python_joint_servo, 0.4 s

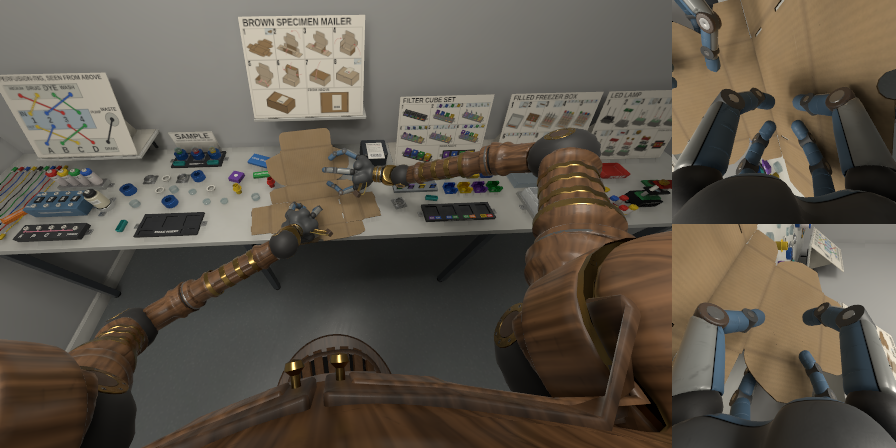R joints 45 87 -129 89 56 30 67, 798 -88 126, 46 86 -21, 67 -18 72, 79, tips 0 -49 179, 49 0 179, 0 49 179, -54 0 180. L joints 59 43 -114 123 -5 -67 102, 652 25 35, 77 -24 -59, -61 -54 -58, 43, tips 0 31 178, 31 0 179, 0 -31 179, -30 1 179. Torso joints 378. Base. Head -8 56. Camera 105 -11 761, 56 -8 -83, -14 -99 0
right.servo_j([0.786, 1.513, -2.258, 1.556, 0.969, 0.528, 1.162])
right.gripper.move(0.079)
right.move_thumb(0.000, -0.049, 0.179)
right.move_index(0.049, 0.000, 0.179)
right.move_middle(0.000, 0.049, 0.179)
right.move_ring(-0.054, 0.000, 0.180)
left.servo_j([1.032, 0.744, -1.984, 2.140, -0.088, -1.163, 1.774])
left.gripper.move(0.043)
left.move_thumb(0.000, 0.031, 0.178)
left.move_index(0.031, 0.000, 0.179)
left.move_middle(0.000, -0.031, 0.179)
left.move_ring(-0.030, 0.001, 0.179)
torso.move(0.378)
base.move(0.000, 0.000, 0.000)
head.move(-0.138, 0.969)

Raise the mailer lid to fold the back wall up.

right.servo_j([0.774, 1.560, -2.312, 1.539, 0.794, 0.652, 1.074])
right.gripper.move(0.054)
right.move_thumb(0.000, -0.038, 0.176)
right.move_index(0.031, 0.000, 0.174)
right.move_middle(0.000, 0.032, 0.173)
right.move_ring(-0.034, 0.000, 0.174)
left.servo_j([1.041, 0.734, -2.001, 2.121, -0.102, -1.141, 1.787])
left.gripper.move(0.061)
left.move_thumb(0.000, 0.049, 0.184)
left.move_middle(0.000, -0.032, 0.179)
left.move_ring(-0.054, 0.010, 0.184)
torso.move(0.377)
